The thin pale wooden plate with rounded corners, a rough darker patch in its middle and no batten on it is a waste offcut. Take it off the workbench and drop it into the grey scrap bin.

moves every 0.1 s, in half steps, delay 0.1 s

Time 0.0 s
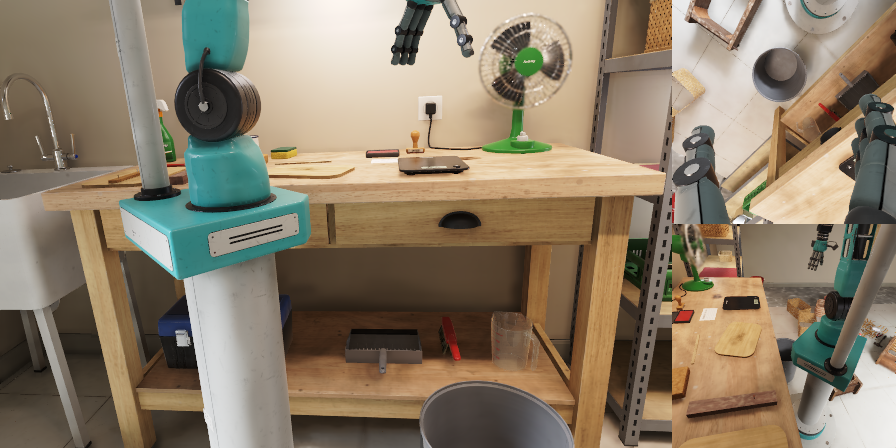C516 R537486436500600500438500578106t500436622i519562623m500562623r481562623

hold
R497504509500498500500
R489508524500496500500
R480516546500492500500
R471524569499490503500
R462530586499488503500
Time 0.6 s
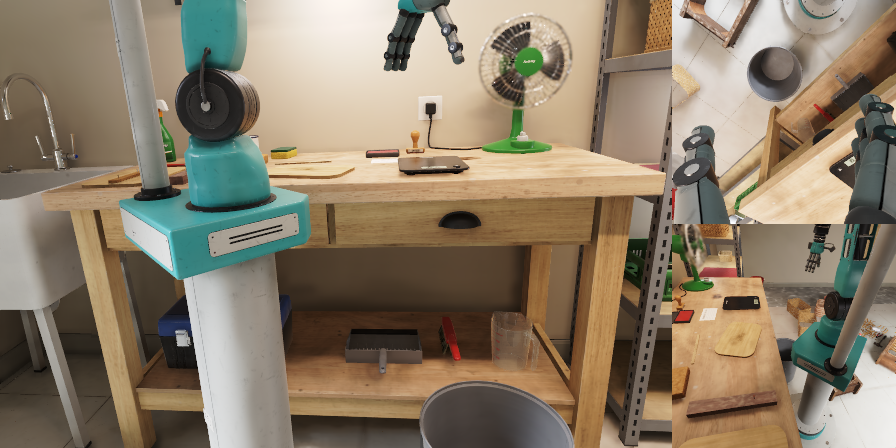C516 R535488441500600500435500576106t500436622i519562623m500562623r481562623

R458534591501486502500
R455534593501484502500
R455534593501484502500
R455534593500484500500
R455536593500484500500
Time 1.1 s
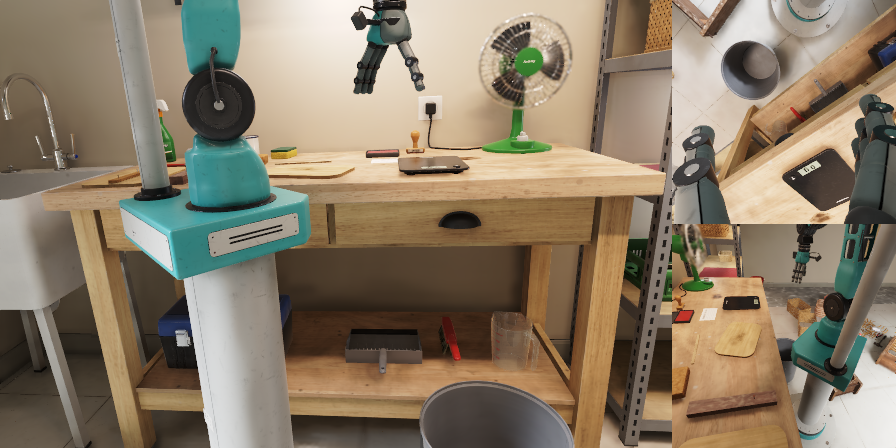C516 R524496465498600499426499567106t500436622i519562623m500562623r481562623

R455536593501484502500
R455536593501484502500
R452534592503484501500
R451536591503484501500
R450536589501484502500
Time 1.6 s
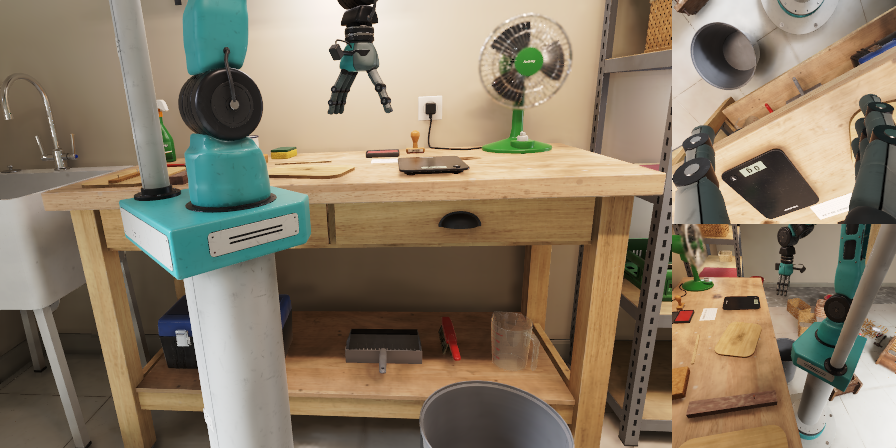C516 R510507492498600499416499554106t500436622i519562623m500562623r481562623

R450536589501484502500
R449536590502486499500
R449536590502486499500
R447536588503484501500
R449536587503484501500
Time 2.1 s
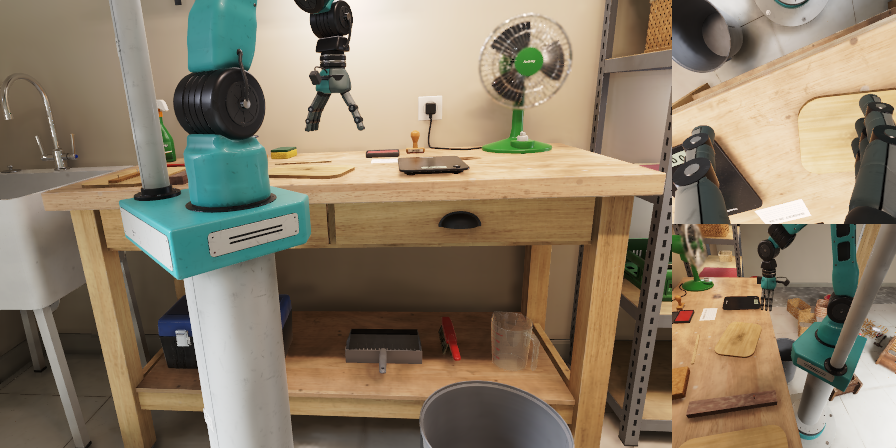C516 R496517517498600499409499542106t500436622i519562623m500562623r481562623

R450536585502486499500
R452534581502486499500
R460526564502488499500
R472518542502492499500
R485510524
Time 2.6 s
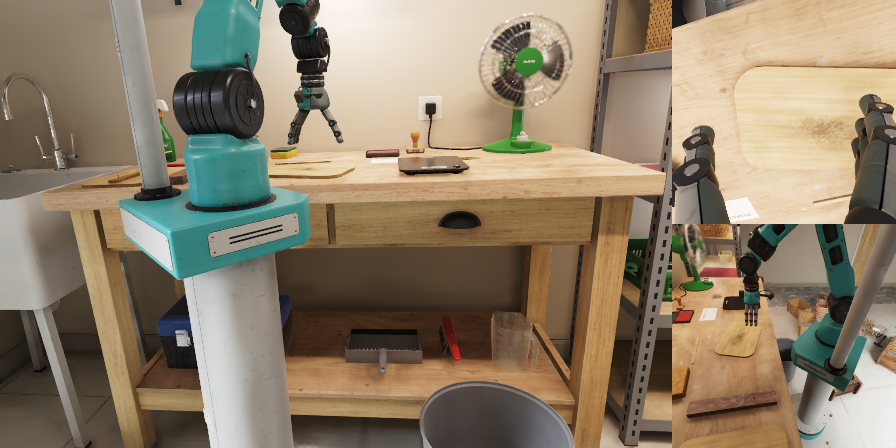C516 R485525536499600499405499531106t500436622i519562623m500562623r481562623

hold
hold
R500500500
hold
R497504507
R495508518
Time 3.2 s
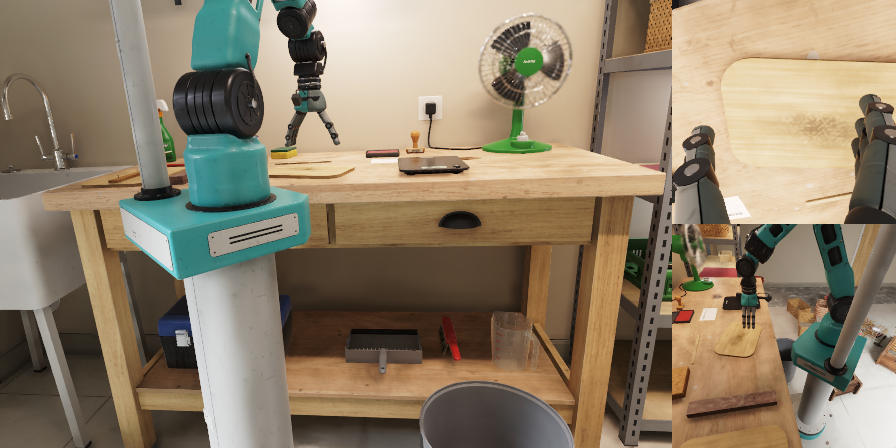C516 R483526539499600500404499529106t500436622i519562623m500562623r481562623

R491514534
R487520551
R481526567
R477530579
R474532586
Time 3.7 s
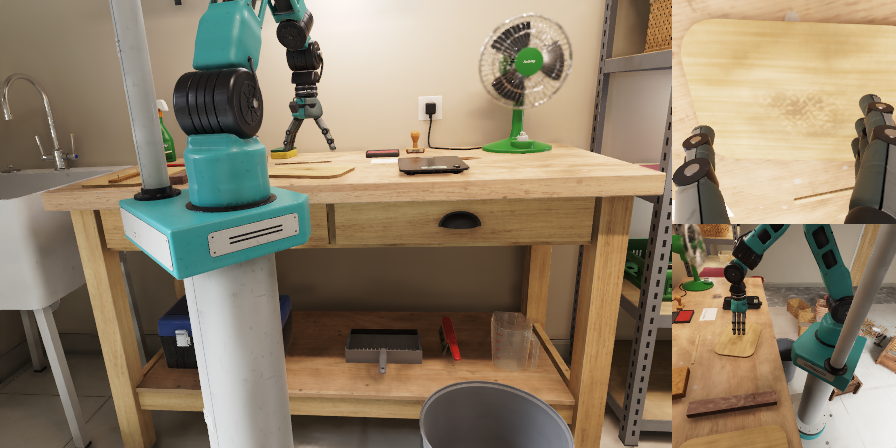C516 R479531552499600500404499529106t500436622i519562623m500562623r481562623

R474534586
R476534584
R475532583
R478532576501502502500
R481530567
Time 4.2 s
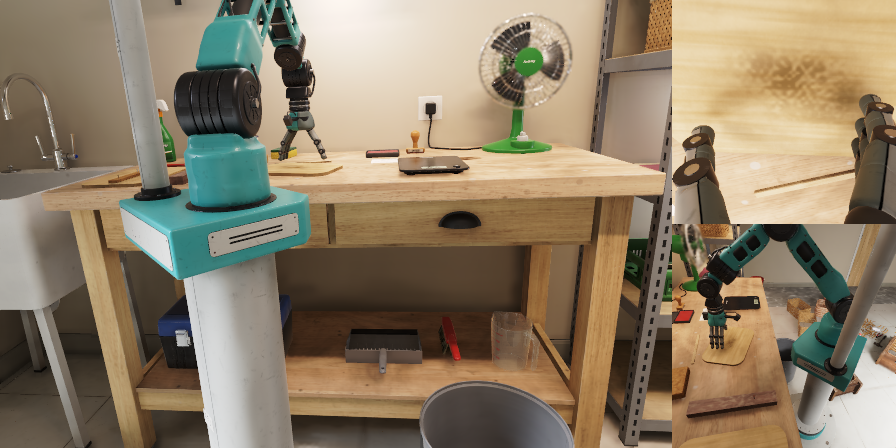C516 R473540575499600500404499529106t500436622i519562623m500562623r481562623

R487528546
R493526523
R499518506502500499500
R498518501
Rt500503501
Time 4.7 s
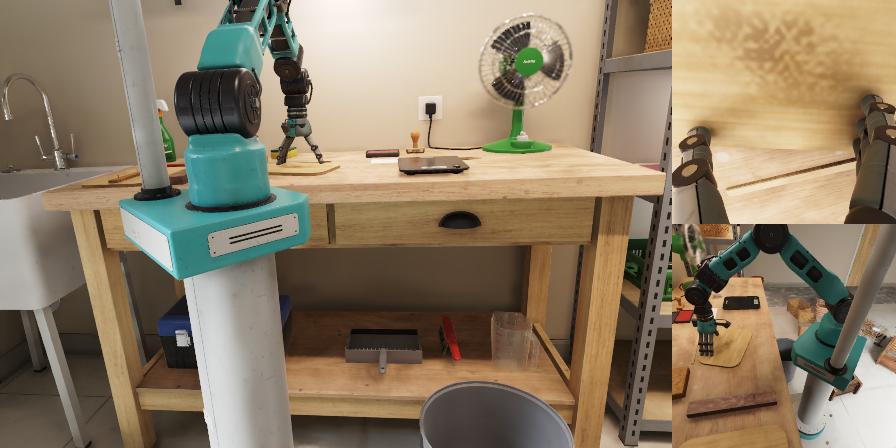C516 R470544583499600501405499530106t500434621i519563623m500563623r481563623

hold
Rt500504502
R500508500t500505503i500499501
R500496500m500499501r500499501
R495480503500496500500t500506503i500498501
R485464510500490500500
R471466521500482500500t500501500i500499500
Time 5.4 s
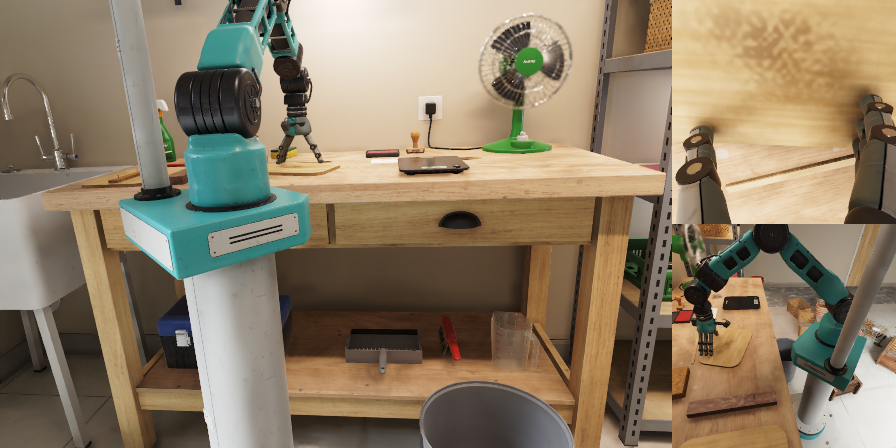C516 R470542584499600501404498529106t500436622i519563623m500563623r481563623

R457482533500474500500t500499499i500501499
R450498537500470500500t500498499
R448506538500470500500t500498499m500500499r500500499
R460518530500476500500
R476532518500486500500
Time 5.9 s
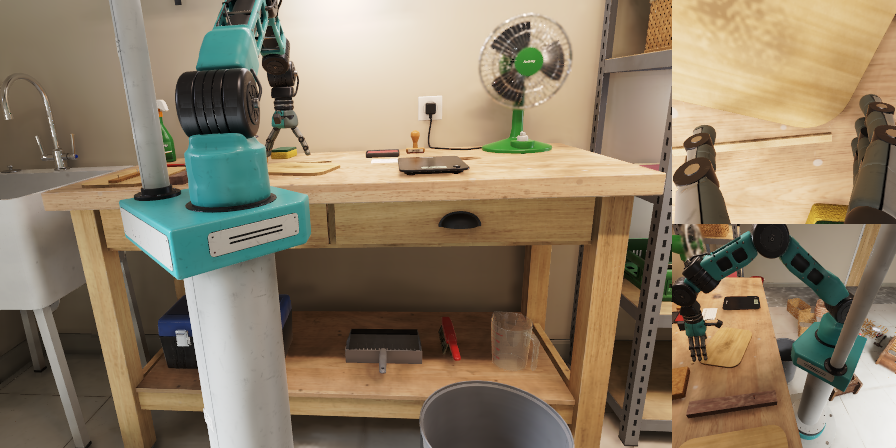C516 R459538592499600500400499507106t500437622i519563623m500562624r481562624

R488536508500494500500m500501500r500501500
R497532502
R500520500
R502508499
hold
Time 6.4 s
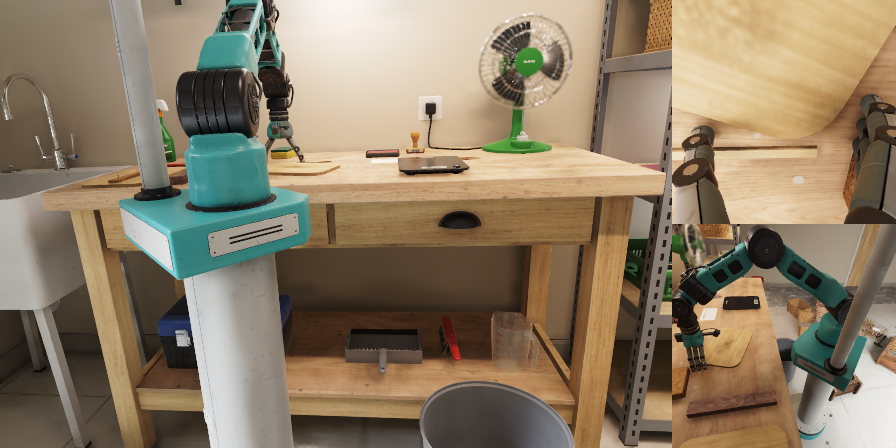C516 R455546594499600500400499500106t500436622i519563623m500563623r481563623

hold
R507502488
R513502475500502500500m500499500r500499500
R520502468
R524502463500504500500
R531502456500506500500i500499501
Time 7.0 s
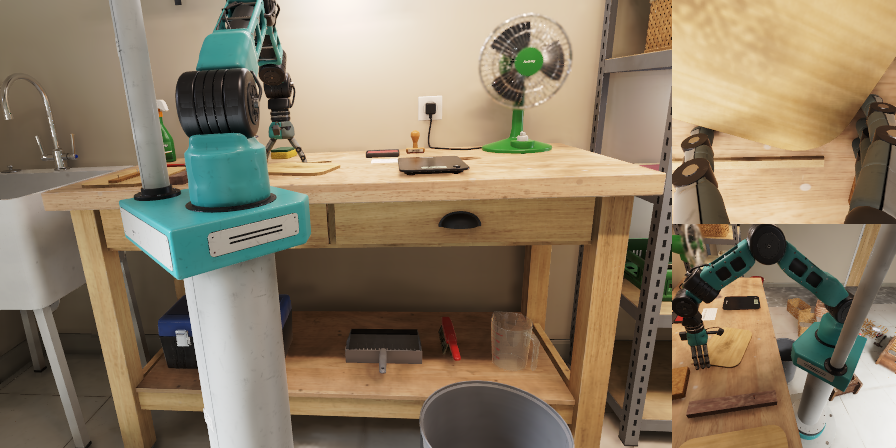C516 R458546590499600500400499500106t500436622i519564622m500563623r481563623

R538502447498508501500i500498501
R541502442498510501500
R542502440500510500500
R540502441500510500500i500497501
R540502441498510501500t500501501i500496502
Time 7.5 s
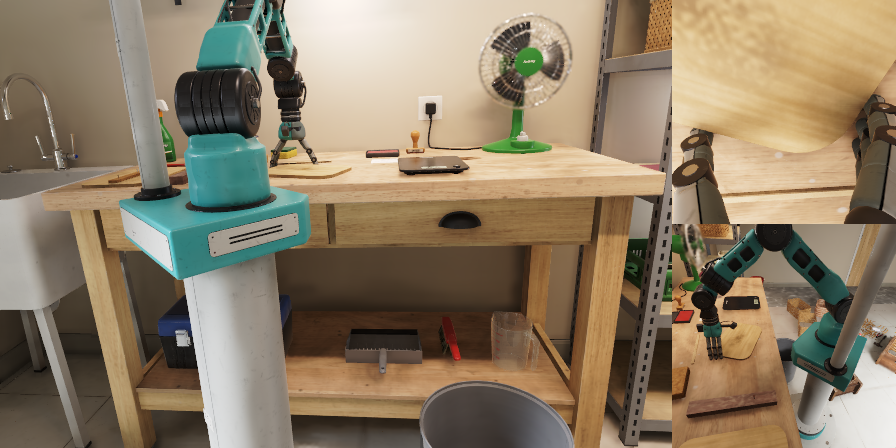C516 R467546577499600501400499508106t500435621i519564622m500563623r481563623

R538502440498510501500
R537502438500510500500
R535502437500510500500t500503501
R535502437498508501500
R534502438498508501500i500496502
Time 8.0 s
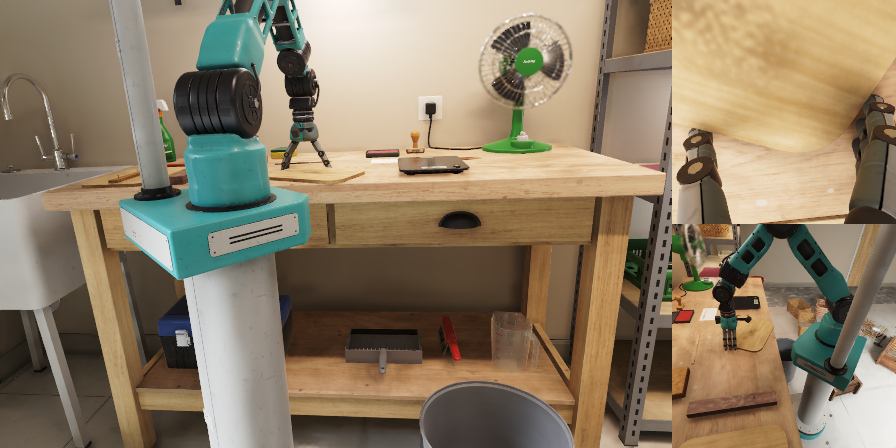C516 R477546561499600501401499517106t500435622i519564623m500563623r481563623

R532502439500510500500
R525502451500508500500i500496501
R517502463498506501500
R509502480i500496501
hold
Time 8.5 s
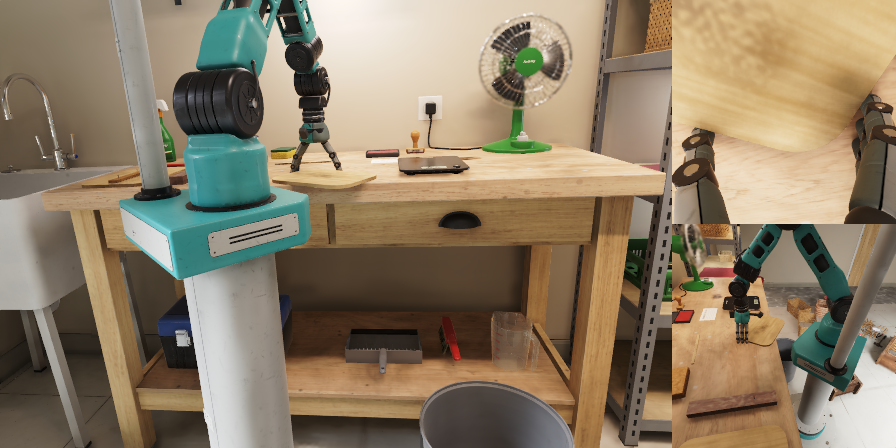C516 R484546547499600500403499524106t500436622i519562623m500563623r481563623

R502502499500500500500
hold
Ri500498500
Rm500499500
R502490499t500504500i500497500m500496500r500496500
R506474498502502503500t500507500i500494500m500492500r500492500
R516460488506506513500t500509500i500501500m500490500r500490500
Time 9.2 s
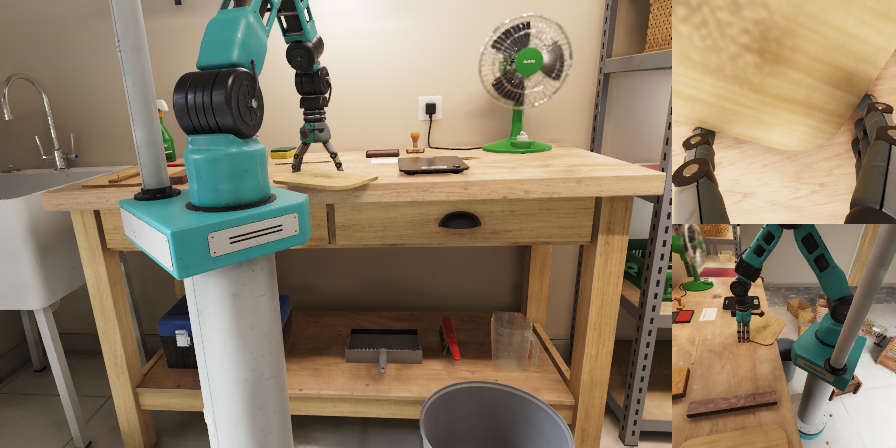C516 R484546546499600500403499524106t500437622i519560623m500562623r481562623

R530456469510510522500t500510500m500490500r500490500
R541462452514510529500t500509500m500490500r500490500
R544472443516512532500t500508499m500490500r500489500
R543480437516512532500t500506499m500489500r500489500
R543484437518512531500t500505499m500488500r500489500
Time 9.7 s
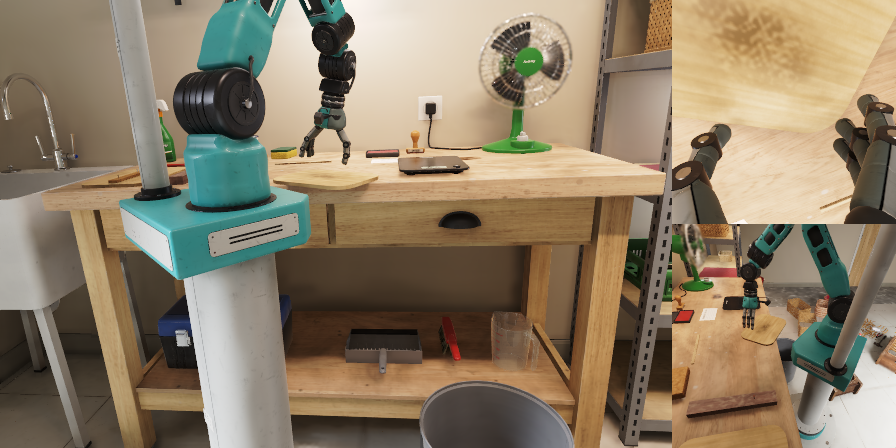C516 R492536537479597511408477531080t500451622i519561623m500545623r481545623

R540486436518512531500t500505500m500488500r500489500
R542488435517514534500t500506500m500490500r500490500
R541490434517512534500t500507500m500495500r500495500
R539494435518512531500t500507500m500497500r500496500
R534498435518512531500t500507500
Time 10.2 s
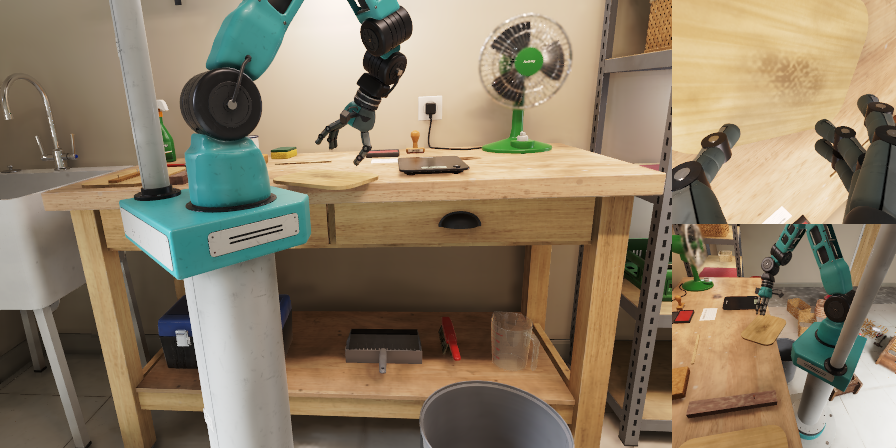C516 R503531520454583530423445534057t500458622i519561623m500530623r481531623

R534502435518514531500t500507500
R529506438518514531500t500507500
R523512440518512531500t500496500m500499500
R517518441519512530500t500512498i500488502m500491498r500492498
R513524446519514530500t500501500i500499500m500499500r500500499
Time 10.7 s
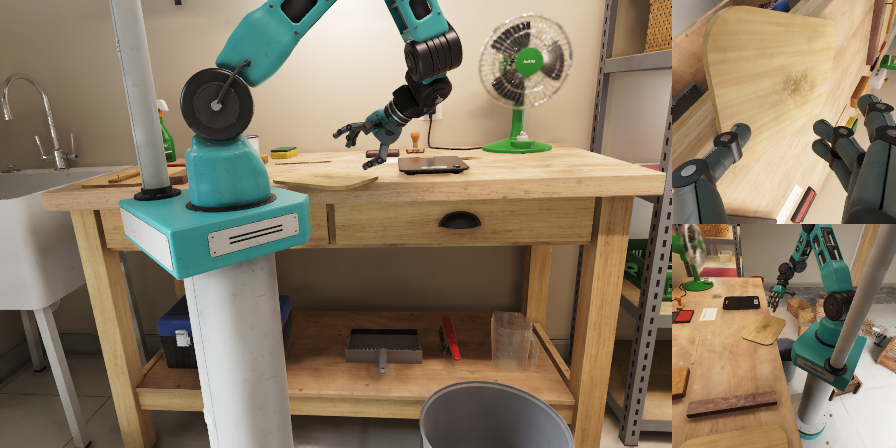C516 R510531505439563548444423531048t500466622i519561623m500529623r481529623

R506532453519514530500t500504500i500498499r500502500
R499540458519512530500i500497499
R494546461519512530500t500501500i500492499m500502500
R490550466519512530500i500490500
R489544472516510525500i500490500
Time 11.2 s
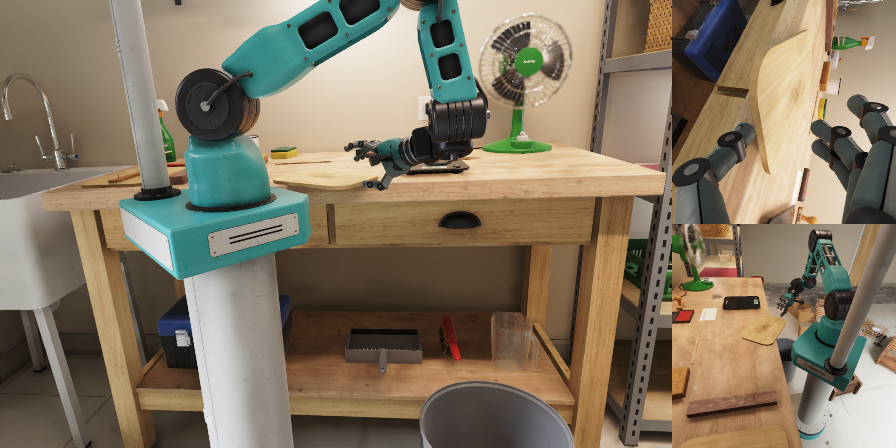C516 R512540491432531566475405519044t500469622i519552624m500528623r481529623

R491532479512508519500i500490500
R494518487508504512500i500489500
Ri500489500
Ri500489500
Rt500513497i500496500m500494499r500493499
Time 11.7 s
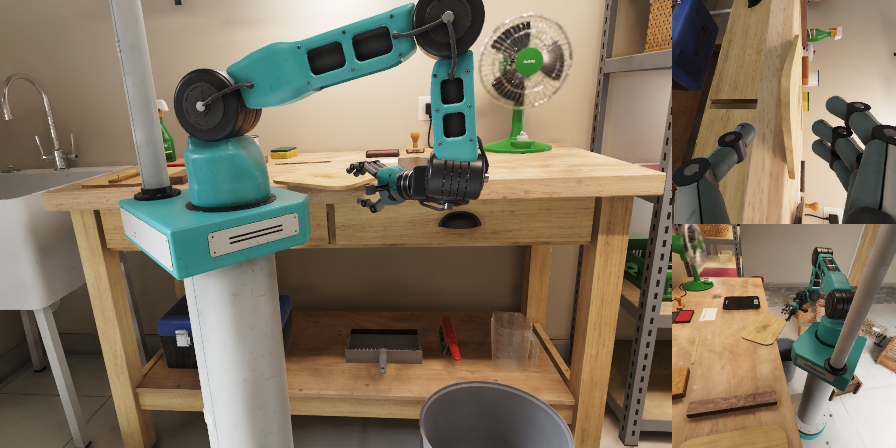C516 R510547486432514572491401510044t500470622i519537623m500528623r481529623

Rt500501500m500499500r500499500
R495502508t500502500i500498499m500498500r500497500
R486502516t500502501i500495500m500496501r500496501
R477504527t500504500i500495500
R471504536t500505500i500495500m500495500r500495500
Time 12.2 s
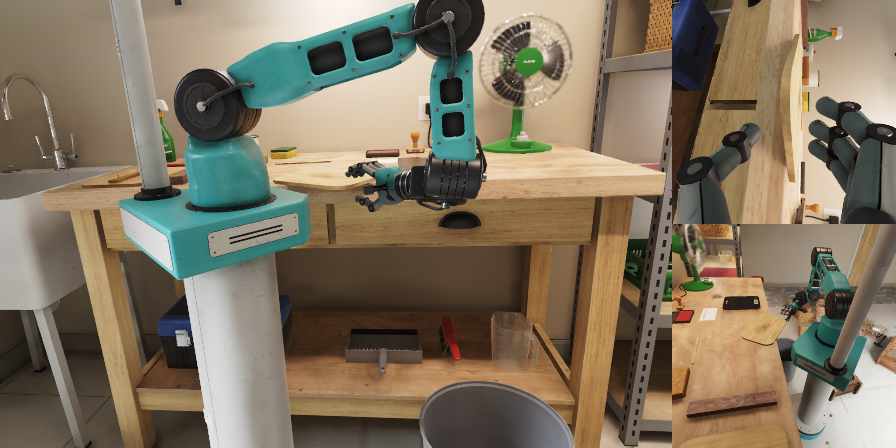C516 R509547488432514572491401510036t500474621i519530623m500525623r481525623

R468504542t500505500i500495500m500494500r500494500
R466504543t500505500i500495500m500494500r500494500
R469504537t500505500i500495500m500494500r500495500
R477504527t500505500i500495500m500494500r500494500
R486502516t500504500i500495500m500494500r500494500
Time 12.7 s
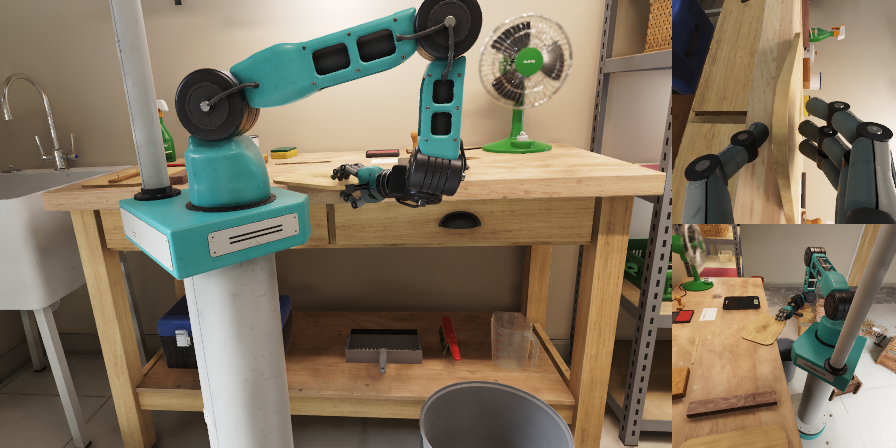C516 R500548499432514572491401510021t500481622i519523623m500517623r481517623

Rt500504500i500495500m500494500r500494500
Rt500504500i500495500m500499499r500500499
Rt500504500i500495500m500500499
Rt500504500i500495500
Rt500504500i500495500
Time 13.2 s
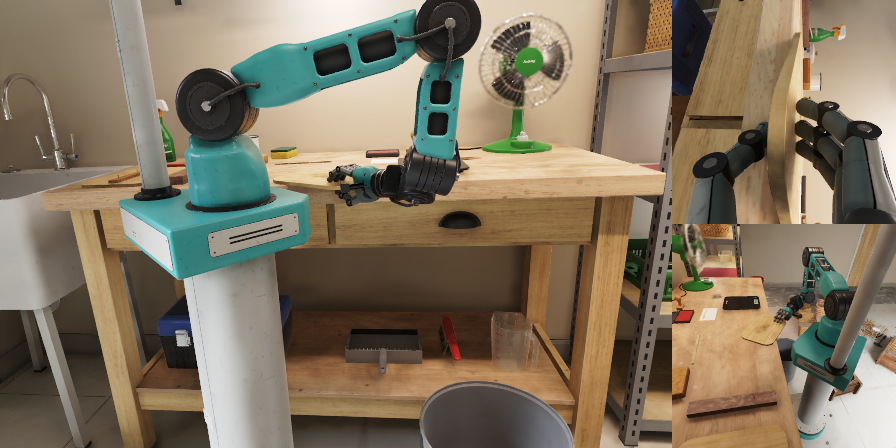C516 R499548501432514572491401510013t500486622i519516623m500515624r481515623

Rt500504500i500499500
Rt500505500
Ri500500499
Rt500505500
Rt500507497i500494498m500495498r500496499
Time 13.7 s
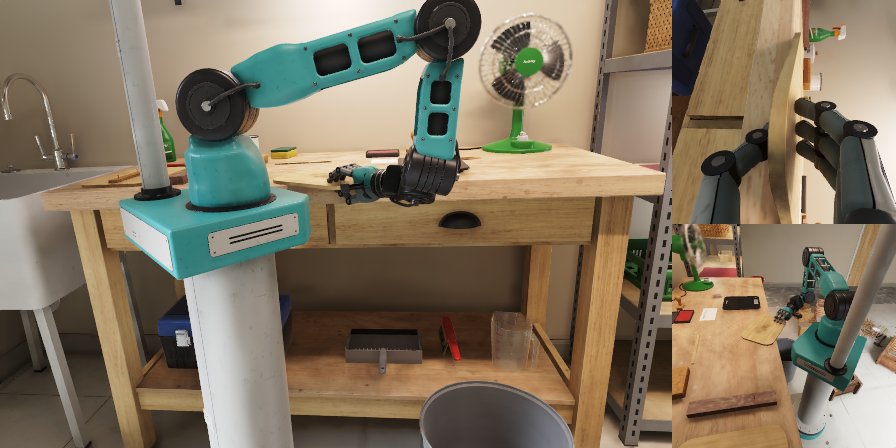C516 R499549501432514572491401510009t500491622i519515624m500515623r481515623

R500492500t500518489i500487495m500488495r500489496
R500478500t500527480i500481492m500482492r500483493
R500458500t500528478i500481492m500482492r500483493
R500438500
R501422502r500483493
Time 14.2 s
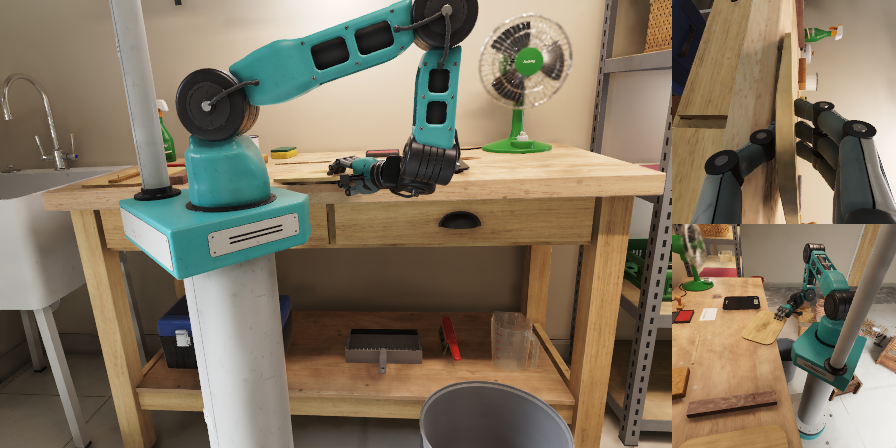C516 R499542501432514572491401510003t500495620i519513623m500513622r481513622

R503412501t500526480m500482492
R502414499t500525481i500480491m500481492r500482492
R500424500
R500440500t500523484m500479491r500481491
R500456500
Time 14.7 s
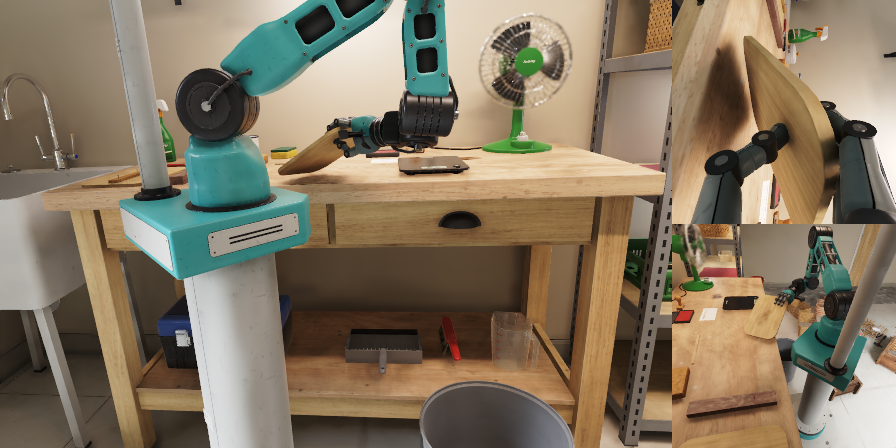C516 R499521501432515572490401511002t500498618i519514624m500514623r481514623

R500474500
hold
Rt500522485i500478489m500479490
hold
hold
R502494489502502499500
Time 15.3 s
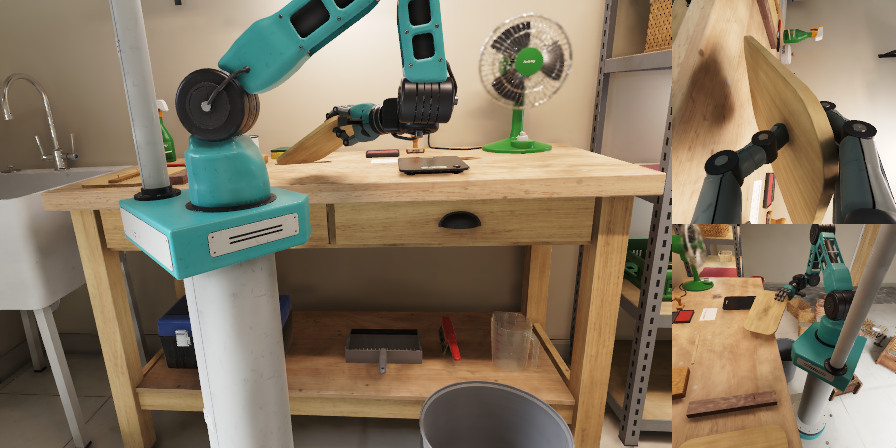C516 R499516501432514572490401511002t500497618i519514624m500514624r481514623

R509488473501504497500
R514478448500506493500t500521486r500480491
R521468425500508488500
R524464408500510486500
R528464399501512483500
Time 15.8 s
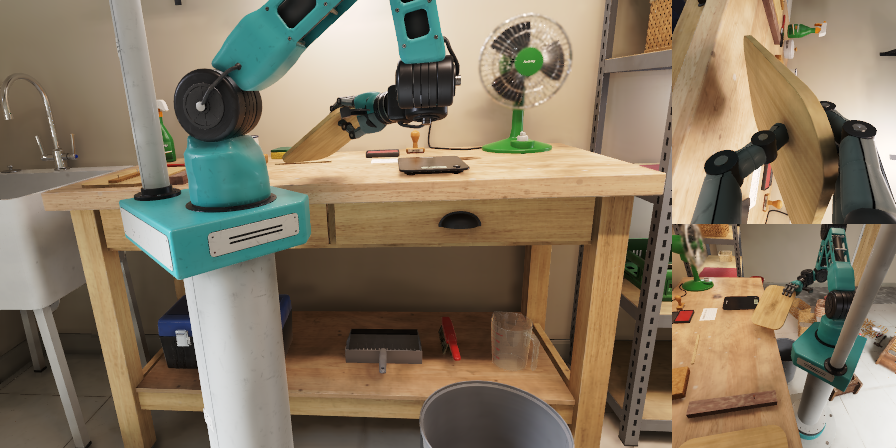C516 R502512490436518575486402512002t500497618i519514624m500514623r481514623

R530474395500514481500
R533486396497514481500
R539504399494512483500
R544522403492512484500t500521487r500480490
R552542414489510486500
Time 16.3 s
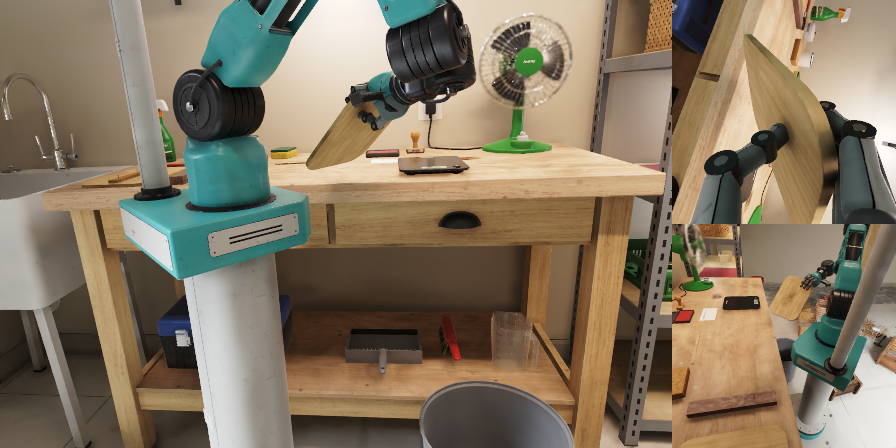C516 R512508460451532581470407519002t500497618i519514624m500514623r481514623

R558558432487508487500
R562572448486508490500
R563580462486508493500
R564586473485506495500
R563590483485504495500
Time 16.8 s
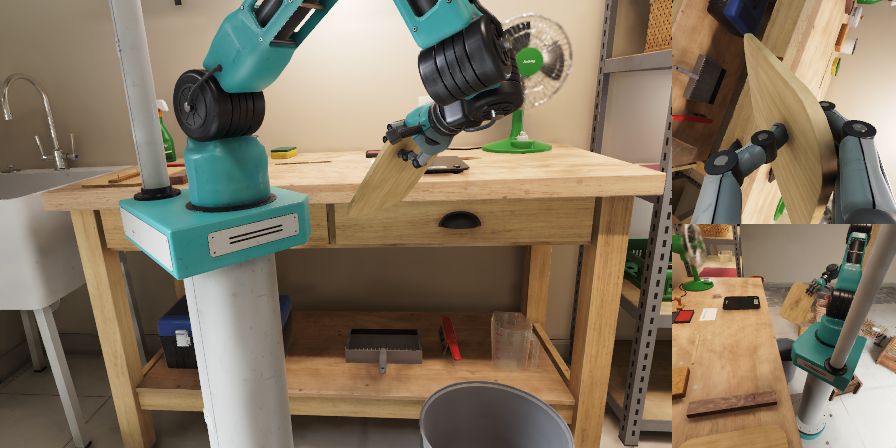C516 R528526445462546580463413533002t500497619i519514623m500514623r481514623

R560592490485504495500t500520488i500477489m500479489
R556594495485504495500
R556596498484504494500
R553596501484502494500
R550598504483502496500
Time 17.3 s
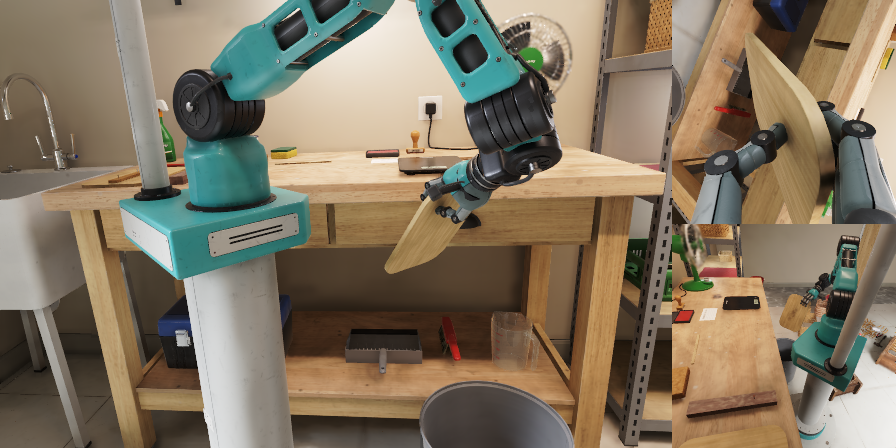C516 R544552442466559573461420546002t500496619i519513623m500513623r481513623

R548598505482502495500
R547600506482502495500
R544600505484502494500
R542602506484502494500
R541602505483502492500
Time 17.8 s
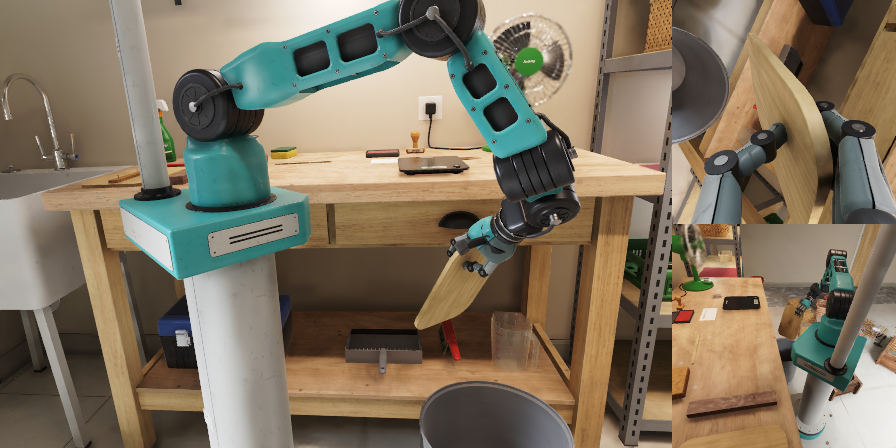C516 R556577443469570565459429557002t500496619i519513623m500513623r481513623

R538602504481502493500
R537604505481502493500
R535604503483502492500
R533604503484504494500
R530606502484504494500
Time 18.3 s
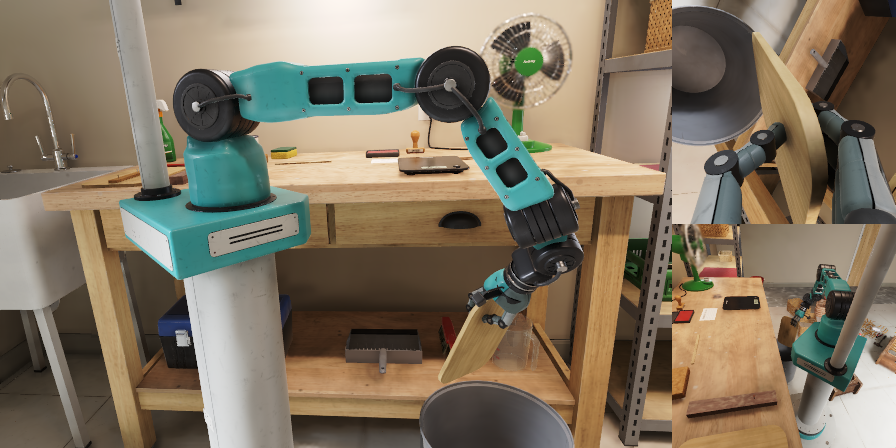C516 R567608444475582552456443569002t500496619i519513623m500513623r481513623

R524608501483504492500
R520608501483504492500
R513608501484504494500
R507606503484504494500
R502600503482504495500
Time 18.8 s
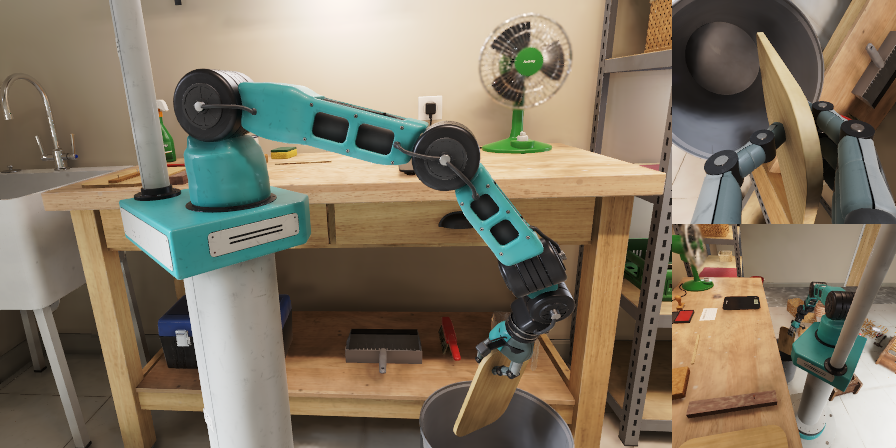C516 R573638445481590539456457578002t500496620i519512623m500513623r481513623

R498580504486502497500
R495556503491500497500
R497530502493500497500
R500512500
Rt500521488i500480489r500480489
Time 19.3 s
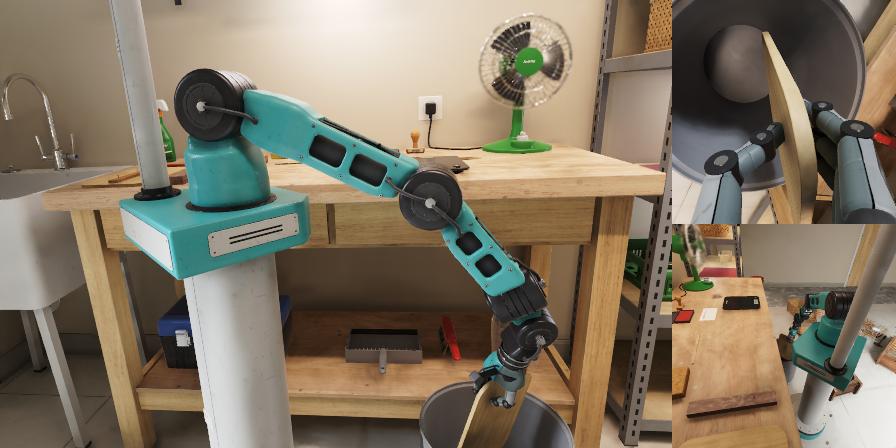C516 R572654445484594530456466583002t500495620i519512623m500513623r481513623

hold
hold
R500498500t500523487m500481491r500481490
Rt500517491i500486494m500487494r500487494
Rt500506498i500496499m500496499r500496499
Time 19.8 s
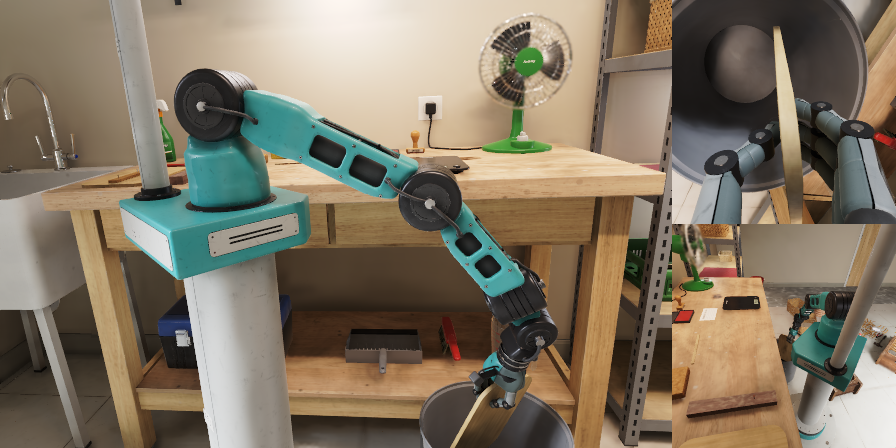C516 R572654445484594530456466583003t500494621i519511622m500511622r481512622

R500496500t500500499i500501500m500501500r500501500
R501496497t500500499i500501500m500501500r500501500
R501494497i500501500m500501500r500501500
R501494497t500501499i500501500m500501500r500501500
R502492499t500498499i500503500m500503500r500504500
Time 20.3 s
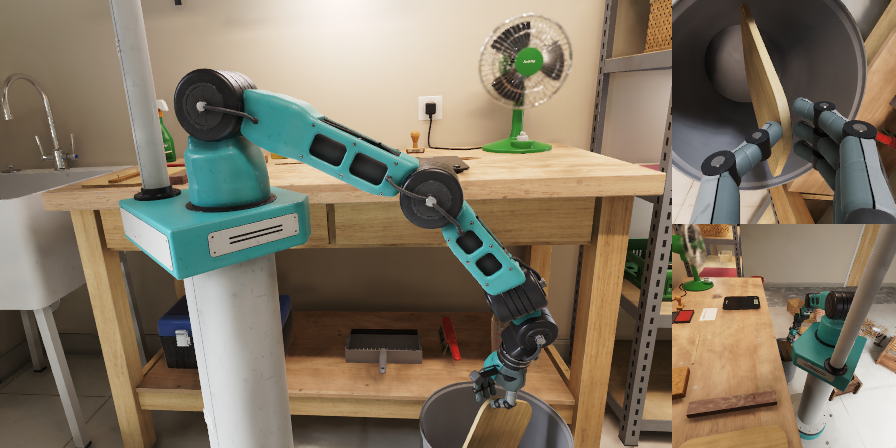C516 R572654445484594530456466583008t500491622i519514623m500513623r481513622

R502490496t500490500i500507500m500507500r500508500
R502486496t500486501i500510500m500511500r500511501
R498476497t500484501i500512500m500512500r500513501
R493466497t500485500i500512500m500513500r500513500
R491448494t500486500i500512500m500512500r500513500
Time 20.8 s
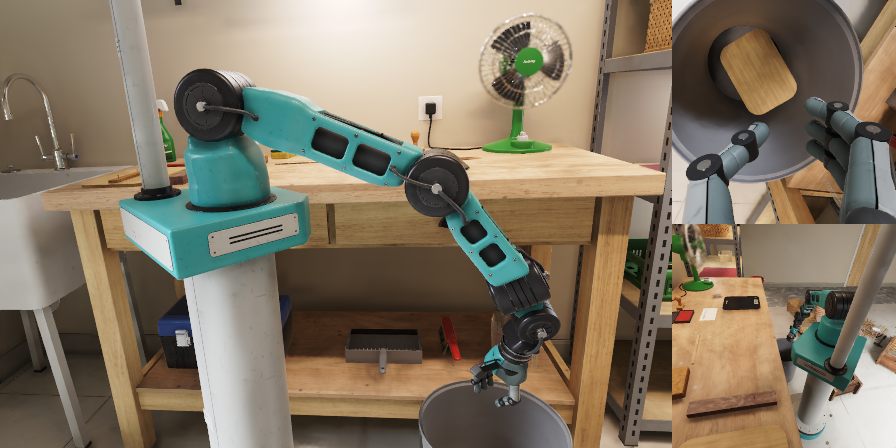C516 R572649444484594530456466583032t500478622i519525623m500525623r481526623

R488432493t500486500i500512500m500512500r500512500
R487424494t500487500i500512500m500512500r500512500
R486424493t500487500i500512500m500512500r500512500
R486426493t500487500i500512500m500512500r500512500
R487432494t500487500i500512500m500512500r500512500
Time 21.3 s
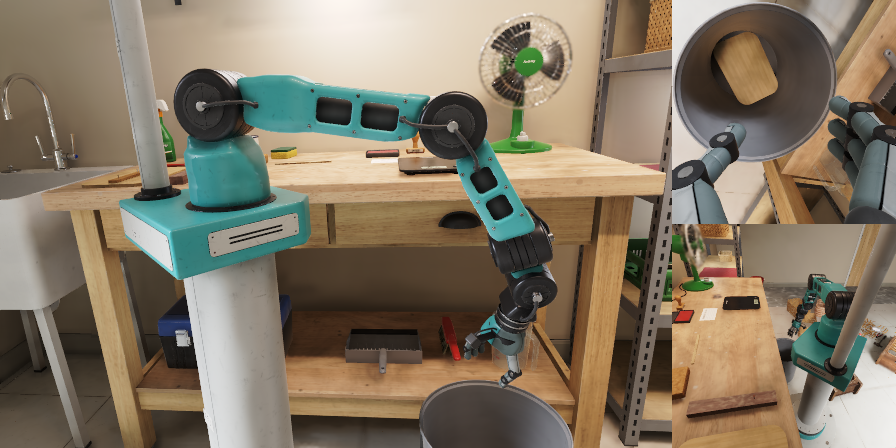C516 R569632443484594530456466583064t500462622i519540623m500541623r481542623

R491446497t500487500i500512500m500512500r500512500
R493464497t500487500i500512500m500512500r500511500
R496484498t500488500i500509500m500510500r500509500
Rt500488499i500507499
R500500500t500492499r500502500
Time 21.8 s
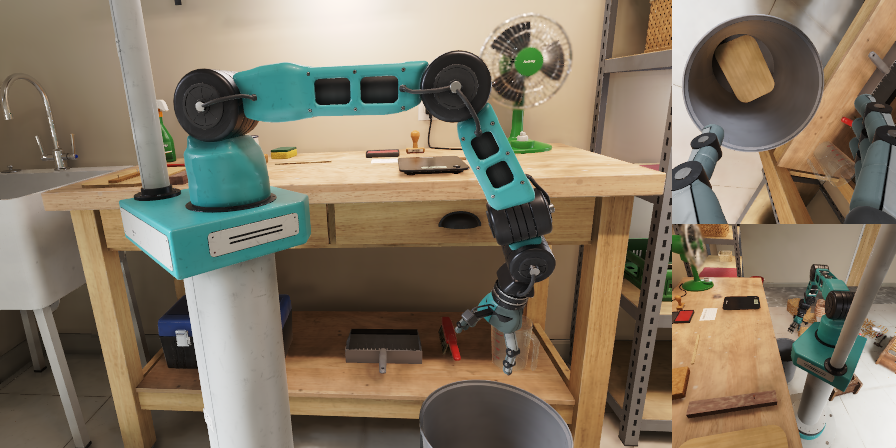C516 R567620442484594530456466583104t500442623i519560623m500561623r481562623

Ri500502500
hold
hold
hold
hold
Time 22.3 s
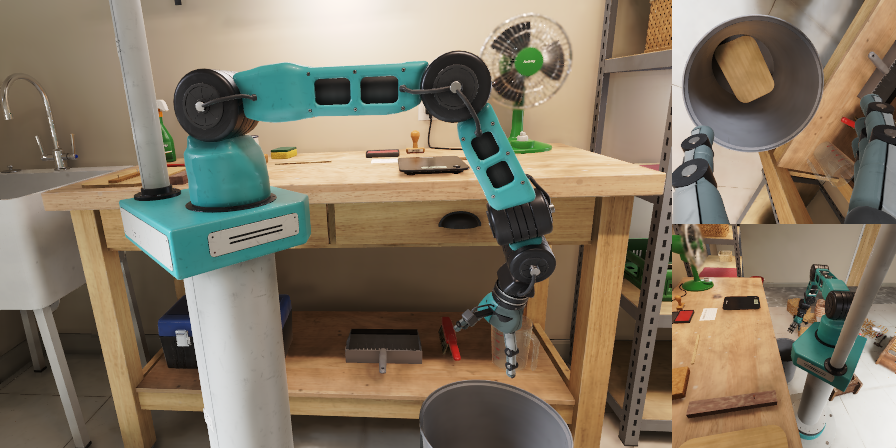C516 R567620442484594530456466583106t500436622i519563623m500562624r481563623

hold
hold
hold
hold
hold
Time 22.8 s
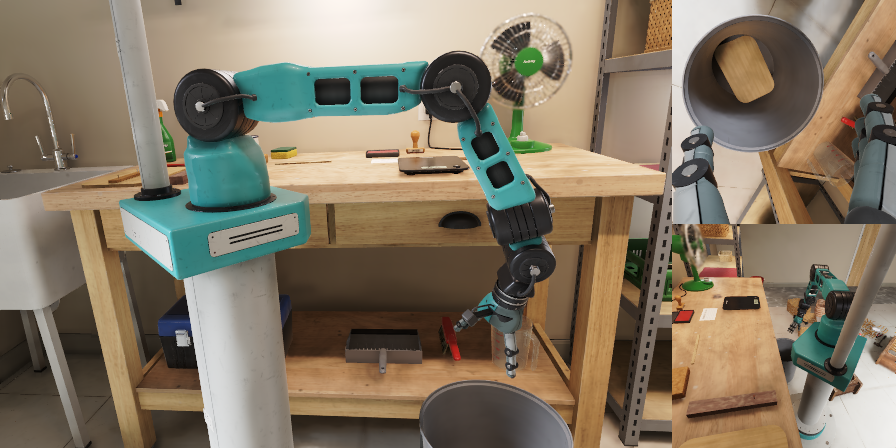C516 R567620442484594530456466583106t500436621i519563623m500562624r481563623

done
